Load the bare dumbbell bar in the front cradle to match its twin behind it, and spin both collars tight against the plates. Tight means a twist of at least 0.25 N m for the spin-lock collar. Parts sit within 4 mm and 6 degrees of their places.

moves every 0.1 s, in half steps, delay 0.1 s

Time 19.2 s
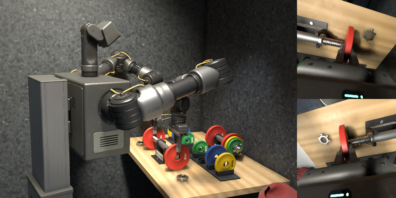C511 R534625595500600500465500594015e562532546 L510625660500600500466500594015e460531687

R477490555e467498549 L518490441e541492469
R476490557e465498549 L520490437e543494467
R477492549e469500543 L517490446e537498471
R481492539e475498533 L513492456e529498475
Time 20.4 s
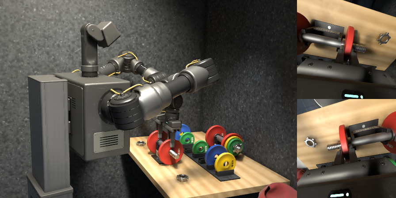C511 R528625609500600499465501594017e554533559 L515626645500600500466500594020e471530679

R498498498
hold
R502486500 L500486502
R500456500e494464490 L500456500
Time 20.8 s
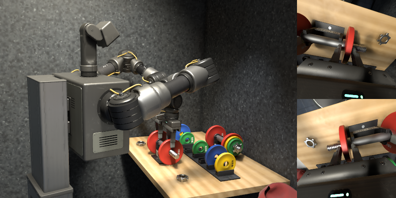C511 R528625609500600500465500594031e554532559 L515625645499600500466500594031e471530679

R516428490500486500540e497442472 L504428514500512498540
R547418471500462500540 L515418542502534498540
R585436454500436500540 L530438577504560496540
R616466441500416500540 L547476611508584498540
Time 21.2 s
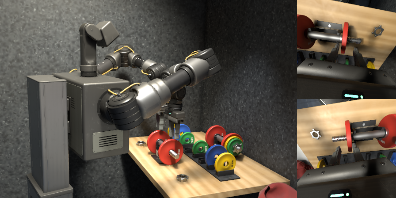C511 R536611605501600500445500584049e556521550 L517611652501600501486499599058e466521679

R632498436500404500540 L554512631508596498540e496500502
R636510436498400500540 L558524638508602498538e506506498
R634516434498398500532 L556522639510602496500e510516500
R630520434500398500500 L554520637510604494500e518534504
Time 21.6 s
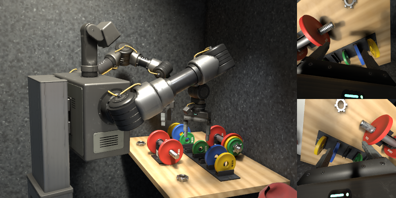C511 R562611592500600500406500533107e563519534 L529614678505600504549494587110e466522679

R624534437500400500500 L552526631510602494500e524550505
R619548445500402498500e531542461 L551534625510600496500e534566501
R591568460500422498500e535564475 L545554599508578496500e540574495
R553586477500458500500 L532576561504542498500
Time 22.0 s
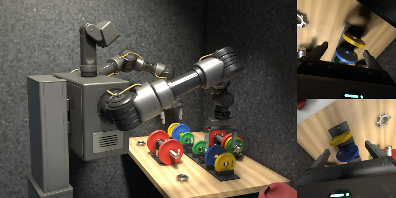C511 R584620581500600500404500471110e568526526 L538620702511599504591489540110e473534679

R524590487 L519586528
R506584496500498498500e518568506 L510584510
R498560500e514556504 L506562504
R498532500e508534502 L504534500
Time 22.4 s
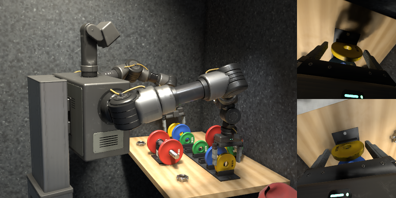C511 R587637580500600500406500465110e572539527 L541635706511599504593488535110e478546678

R500508500e504512496
Re502504496
hold
hold
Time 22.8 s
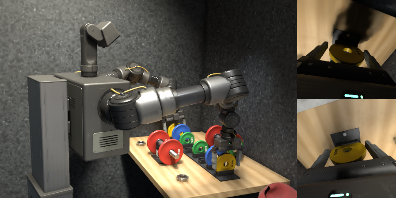C511 R587638580500600500406500466110e573540526 L541636705511599504593488535110e478547678

hold
L502502502
R500500502 L502502502
L502502502
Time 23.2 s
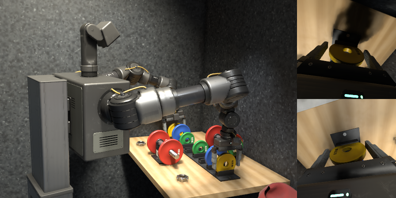C511 R587638580500600500406500466110e573540526 L541637706511599504593488535110e478547677

R500500500
hold
hold
R500500500500500500460 L500498500500502500460
R500500500500500500460 L500498500500502500460
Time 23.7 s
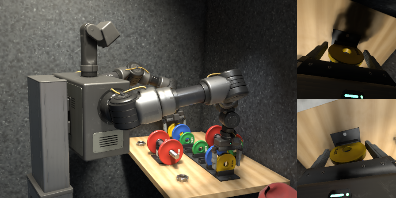C511 R587638580500600500406500466109e573540526 L541637706511599504593488535110e478547677

R500500500500500500460 L500500500500500500460
R500500500500500500490 L498502498500500500490
R500498500500500500490 L498500498500500500490
R500484500500500500490 L498486498500500500490
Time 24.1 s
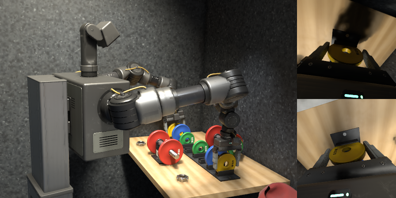C511 R587638580500600500406500466100e573540526 L542637706512599504593488534101e478547677

R498464500 L496468498
R476446493 L476448491
R439436482 L445438475
R400454485 L416450444498500502500e415448556
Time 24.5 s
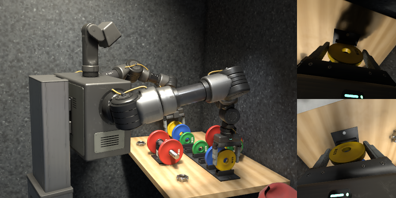C511 R583631579500600500406500466100e572535523 L538631705511599505593488534101e473540681

R374480503 L406476417496500506500e419470552
R364508520 L409504398496500508500
R365518530e486506556 L415518390496500510500
R373520529e482510567 L421520392494500512500
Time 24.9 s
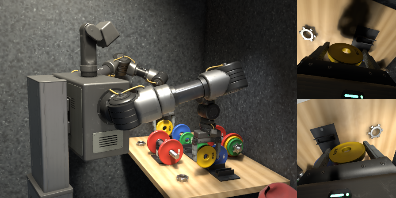C511 R558631581501600500406501466100e571534528 L520630687507600503593493535101e459536689

R381516525e478510569 L427514400494500510500
R400510519e480510559 L438512416496500508500
R426506514e481508547 L454508437496500506500
R456504511e487504530 L475504461
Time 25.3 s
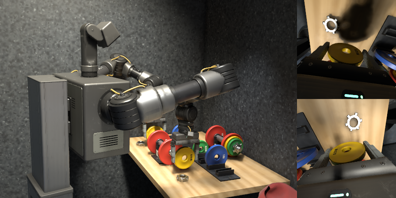C511 R539634586501600500406501466100e567536539 L508633671501600501594499535101e457536691

R480504509e492504518 L491504476498500502500
Re496502508
hold
hold
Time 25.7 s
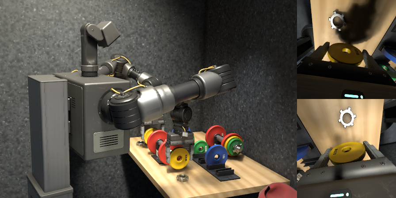C511 R537635587500600500406500466100e566537542 L507634668500600500594500535101e457537691

hold
hold
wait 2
R498494496 L498492496
hold
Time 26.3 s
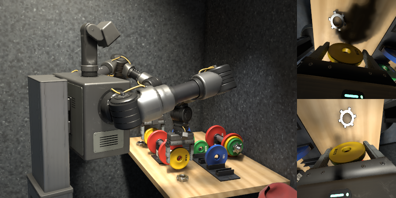C511 R537635587500600500406500466100e566537542 L507634668500600500594500535101e457537691

hold
hold
R496496504 L500496492
R492496510 L502496486
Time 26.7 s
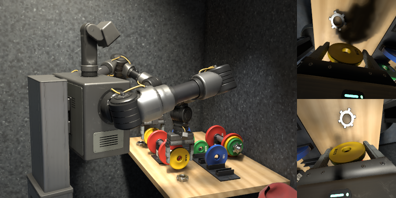C511 R536635587500600500406500466100e566537542 L507634668500600500594500535101e458537691

R488496516 L503494478
R489494520 L505494476
R487494526 L509494470
R487494532 L511494466
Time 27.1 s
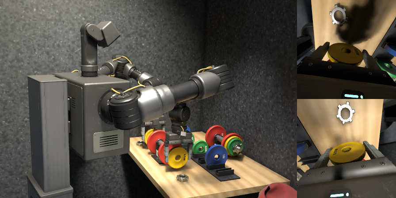C511 R535635591500600500406500466100e564538546 L508634663500600500594500535101e460537689

R481496541 L513494458
R481496543 L513494456
R483496538 L513496458
R487494526 L509496470
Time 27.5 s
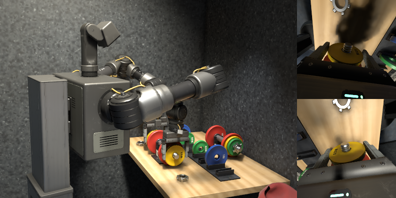C511 R532635599500600500406500466100e560539553 L511634655500600500594500535101e466537685

R492494512 L504494482
R496494504
hold
hold
